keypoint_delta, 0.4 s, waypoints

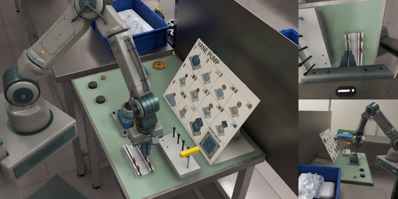R 0 994 877, 0 100 0, -91 0 -41, 3. Base. Camera 1047, 1 65 76, 100 -1 0

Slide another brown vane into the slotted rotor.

R498392505495500501504499502 B500500500
